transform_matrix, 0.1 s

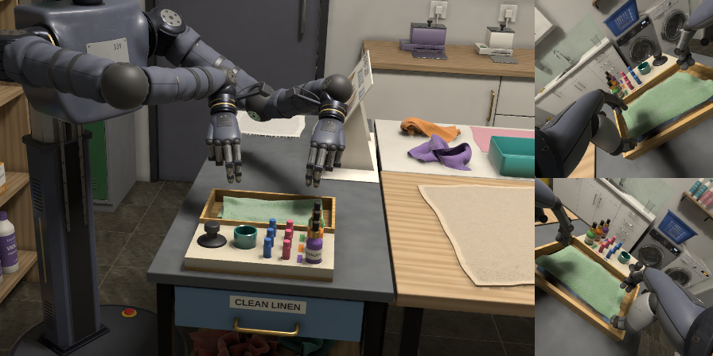R 488 42 101, 14 -1 -99, 65 -76 10, 55, tips 15 12 124, 23 82 125, 7 82 125, -10 40 66, -21 39 59. L 638 145 101, 1 -19 -98, -50 85 -17, 55, tips 15 -13 124, 24 -82 125, 7 -83 125, -10 -40 66, -21 -39 59. Base. Camera 1440 -1078 689, -56 74 -38, 78 62 4
right matrix: 0.750 0.646 0.143 0.488 0.654 -0.757 -0.012 0.042 0.101 0.102 -0.990 0.101; gripper: 0.055; thumb: 0.015 0.012 0.124; index: 0.023 0.082 0.125; middle: 0.007 0.082 0.125; ring: -0.010 0.040 0.066; little: -0.021 0.039 0.059
left matrix: -0.868 -0.496 0.005 0.638 -0.488 0.852 -0.189 0.145 0.089 -0.166 -0.982 0.101; gripper: 0.055; thumb: 0.015 -0.013 0.124; index: 0.024 -0.082 0.125; middle: 0.007 -0.083 0.125; ring: -0.010 -0.040 0.066; little: -0.021 -0.039 0.059
base: 0.000 0.000 0.000

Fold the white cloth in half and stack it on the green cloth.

right matrix: 0.692 0.711 0.126 0.480 0.716 -0.698 0.009 0.040 0.094 0.084 -0.992 0.110; gripper: 0.060; thumb: 0.015 0.009 0.124; index: 0.023 0.084 0.125; middle: 0.007 0.084 0.125; little: -0.021 0.039 0.060
left matrix: -0.826 -0.564 0.002 0.618 -0.556 0.813 -0.171 0.155 0.095 -0.142 -0.985 0.110; gripper: 0.060; thumb: 0.015 -0.009 0.124; index: 0.024 -0.085 0.125; middle: 0.007 -0.085 0.125; ring: -0.010 -0.041 0.067
